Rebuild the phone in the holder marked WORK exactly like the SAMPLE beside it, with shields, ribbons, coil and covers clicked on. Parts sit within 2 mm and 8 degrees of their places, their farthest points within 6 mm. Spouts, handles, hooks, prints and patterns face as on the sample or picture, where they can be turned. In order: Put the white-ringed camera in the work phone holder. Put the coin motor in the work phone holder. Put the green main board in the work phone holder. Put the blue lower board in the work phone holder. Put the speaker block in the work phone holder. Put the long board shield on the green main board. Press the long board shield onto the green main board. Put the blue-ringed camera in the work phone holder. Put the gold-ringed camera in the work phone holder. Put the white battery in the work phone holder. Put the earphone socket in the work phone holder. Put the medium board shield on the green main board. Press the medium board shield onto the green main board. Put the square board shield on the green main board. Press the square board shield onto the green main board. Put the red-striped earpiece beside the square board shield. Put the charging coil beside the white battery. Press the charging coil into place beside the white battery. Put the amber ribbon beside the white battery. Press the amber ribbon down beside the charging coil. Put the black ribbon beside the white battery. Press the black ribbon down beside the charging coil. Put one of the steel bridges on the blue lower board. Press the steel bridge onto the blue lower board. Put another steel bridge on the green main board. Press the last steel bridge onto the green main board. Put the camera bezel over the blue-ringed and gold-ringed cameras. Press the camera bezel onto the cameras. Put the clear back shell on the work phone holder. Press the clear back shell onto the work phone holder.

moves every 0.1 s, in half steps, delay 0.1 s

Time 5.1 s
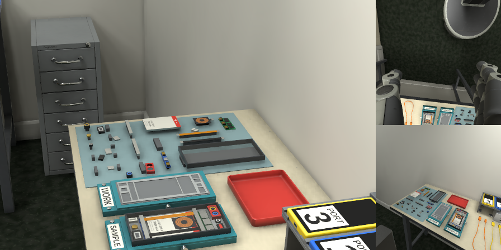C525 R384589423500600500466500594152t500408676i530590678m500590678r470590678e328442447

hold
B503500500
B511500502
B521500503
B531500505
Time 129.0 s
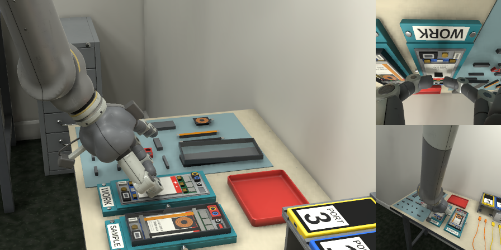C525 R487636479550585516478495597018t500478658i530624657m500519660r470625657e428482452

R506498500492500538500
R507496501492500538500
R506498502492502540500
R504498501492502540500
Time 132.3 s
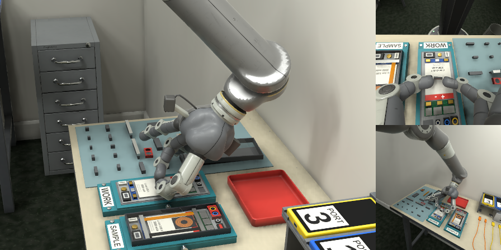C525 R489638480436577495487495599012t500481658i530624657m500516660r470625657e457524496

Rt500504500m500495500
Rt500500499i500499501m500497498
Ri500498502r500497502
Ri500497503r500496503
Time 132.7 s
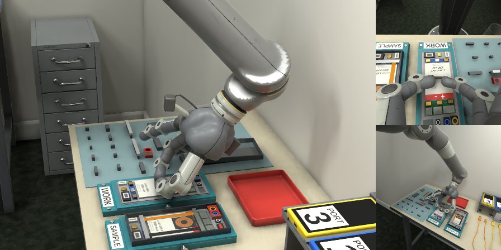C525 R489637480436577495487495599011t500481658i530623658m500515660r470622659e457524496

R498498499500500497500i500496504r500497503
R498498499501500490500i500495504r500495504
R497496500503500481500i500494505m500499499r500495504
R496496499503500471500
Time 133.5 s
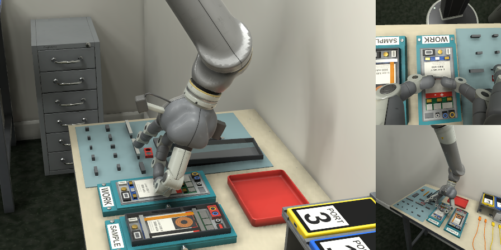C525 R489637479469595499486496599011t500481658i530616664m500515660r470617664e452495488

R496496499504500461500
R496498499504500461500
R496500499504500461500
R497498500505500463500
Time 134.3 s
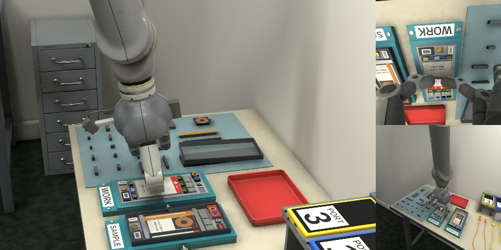C525 R488637480522597505487498599011t500481658i530616664m500515660r470617664e440476475

R497504497504500461500
R496504499504500461500e484524445
R496504499504500461500
R496504499503500463500
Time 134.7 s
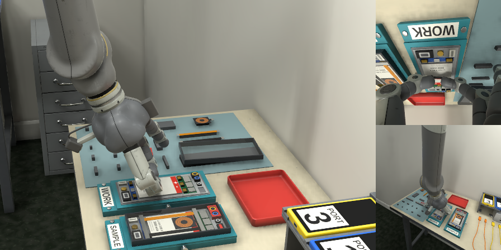C525 R488637479549587507487499599011t500481658i530616664m500515660r470617664e437480465

R497504500503500469500
R500504500502500476500
R501506498
R501508498500500494500
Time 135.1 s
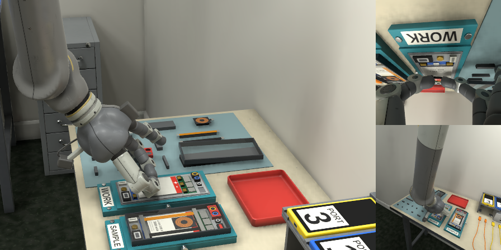C525 R488637479563577508487500599011t500481658i530618663m500515660r470617664e435487457

hold
hold
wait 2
Ri500498501m500499500
Rt500501500i500499500m500499500
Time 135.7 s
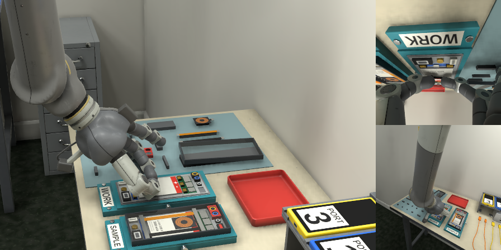C525 R488638479564577509487499599011t500481658i530619661m500515660r470617664e434488456

Rt500498500i500500501m500502500
Rt500497500i500498502
Rt500498500i500498502m500502500
Ri500498502
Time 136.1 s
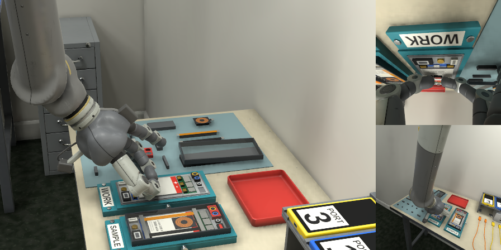C525 R488638479564577508487500599014t500479658i530621660m500517660r470617664e435488456

Rm500501500
R500496500
R500492500
R500490500
R500494500i500498501
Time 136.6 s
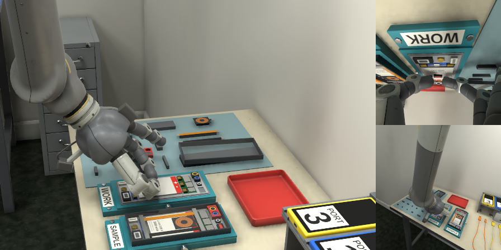C525 R488636479564577508488500599015t500479658i530619662m500517660r470617664e434487457

Ri500501499m500501500r500502498
Ri500504497r500505496
Ri500505496r500506496
Rr500505496
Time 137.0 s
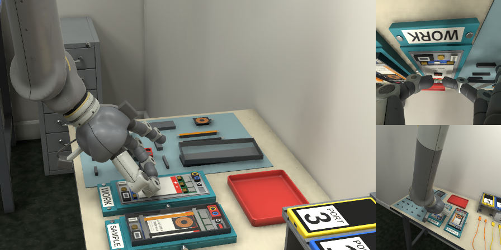C525 R488636479564577508488500599016t500479658i530622659m500518660r470621660e434486457

R502498501499500504500i500502498m500501500r500503498
R502498501498500514500r500502498
R502498501496500523500
R503498500495500530500i500501499
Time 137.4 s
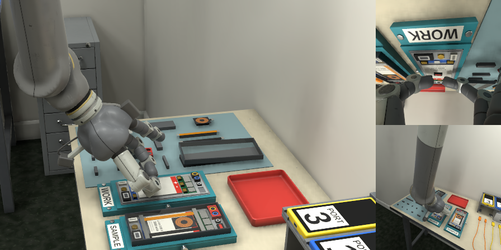C525 R488636479558581507487500599017t500479658i530624658m500519660r470623658e436482462

R504498501496500536500
R504498501495500537500
R504498501495500537500
R504498501496500536500
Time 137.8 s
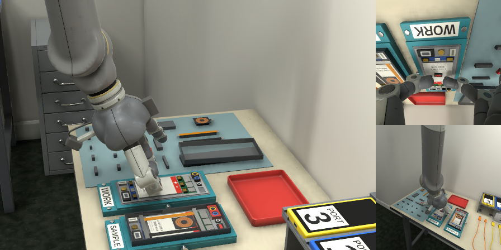C525 R488636479533594504487500599017t500479658i530624657m500519660r470624657e439476474

R504498501496502536500
R504500501495500537500
R504500501496500533500
R503500503497500526500
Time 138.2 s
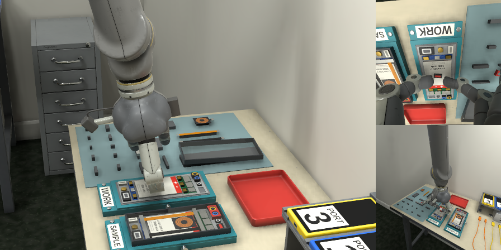C525 R488636479510599501487500599017t500479658i530624657m500519660r470625657e443477482

R502498501497500516500
hold
hold
hold
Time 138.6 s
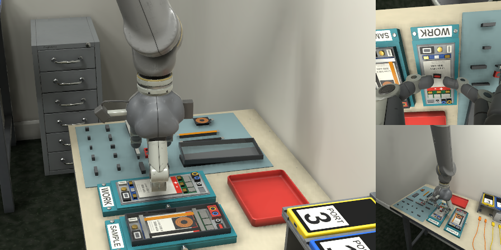C525 R488636480500600500487500599017t500479658i530624657m500519660r470625657e444478485

hold
R501506498
R500512497e506510505
R500514497500502500500
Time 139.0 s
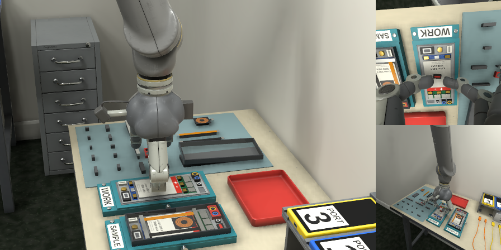C525 R488637480500600500487500599017t500479658i530624657m500519660r470625657e445479485

R501510498
hold
hold
hold
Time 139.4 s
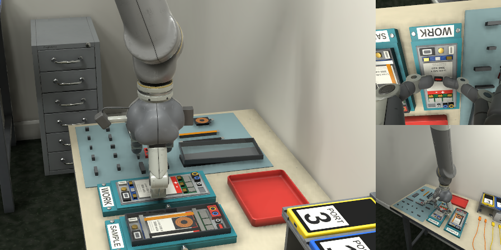C525 R488639479500600500488500599017t500479658i530624657m500519660r470625657e446480485

Rt500504500m500496500
Rt500505500m500495500
Rt500505500m500495500
Rt500504500m500495500
Rt500500499i500499501m500498499r500499501
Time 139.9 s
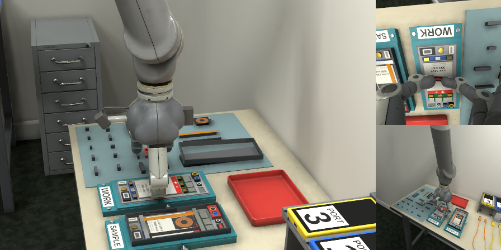C525 R488638479500600500488500599010t500482659i530624657m500516661r470625657e446480485

Ri500496504r500496504
R502500501i500494505m500498498r500494505
R504490501i500495504r500496504
R510480501502498501500
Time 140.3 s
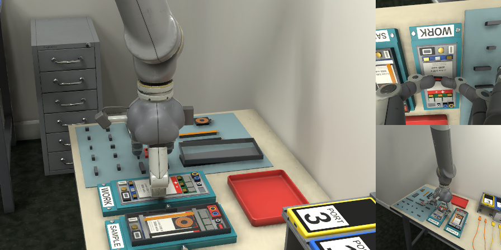C525 R489638479500600500488500599011t500481658i530619662m500515660r470620661e445480485

R530478499502494501500t500502499i500497502m500498499r500497502
R552482497504490501500r500498501
R566494496506490502500
R569502496506490500500i500499501r500498501
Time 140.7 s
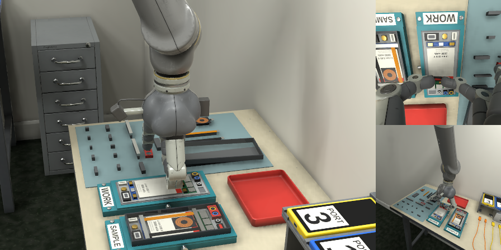C525 R499634479499600503482497598011t500481658i530616664m500515660r470617663e446482482

R558510496506490500500
R544516498504492501500
R525520498
R510518501
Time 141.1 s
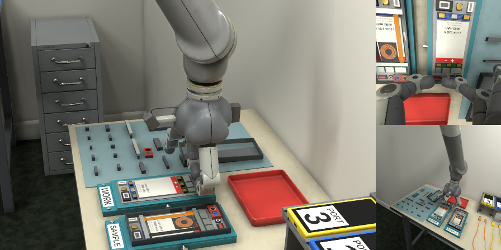C525 R509637478498600506476494597011t500481658i530616664m500515660r470615664e448492480

R502510501
hold
hold
R500502500501498498500
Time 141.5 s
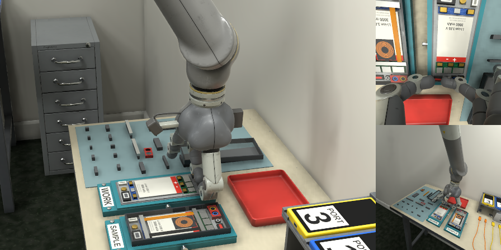C525 R509639478498600506476494597011t500481658i530616664m500515660r470615664e449493480

R499504502
hold
hold
hold
hold
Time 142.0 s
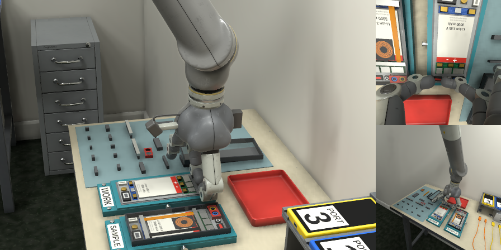C525 R509639479499600506475494597011t500481658i530616664m500515660r470615664e449493479

Rt500501500m500499500
Rt500499500m500499500
Rt500498500m500502500
hold
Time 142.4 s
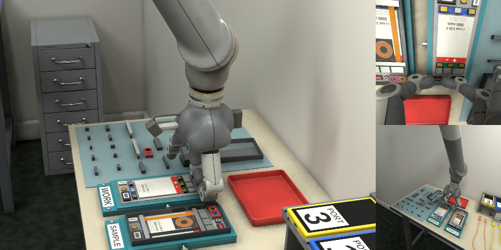C525 R509639479499600506475494597012t500480658i530616664m500515660r470615664e449493479

hold
hold
R500496500m500501500
R500490500
R500490500i500503497m500501500r500503498
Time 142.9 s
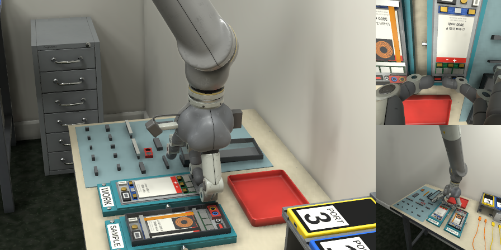C525 R509639479499600506475494597014t500479658i530616664m500517660r470615664e448492479

R500494500i500506495r500506495
Ri500507494r500507495
Ri500506496r500506495
Rr500504497
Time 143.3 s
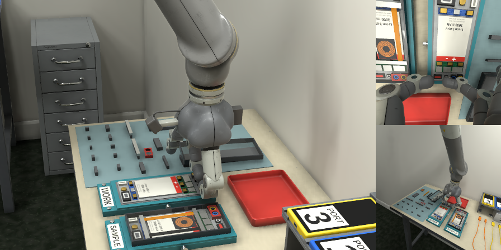C525 R509638479499600506475494597015t500479658i530621659m500518660r470622659e448492479

R500494503t500492500i500502498m500508500
R499484507
R499480523497500500500m500507500
R501482545t500497500
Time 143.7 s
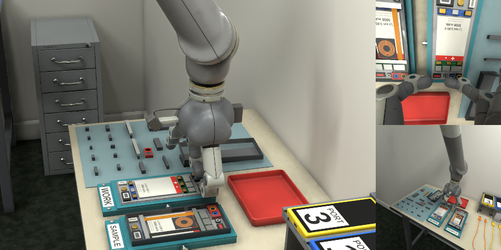C525 R509635480499600506475494597027t500473658i530624657m500524660r470625657e448489481

R503488568
R503492586498500499500
R504496598
R502500603497500500500
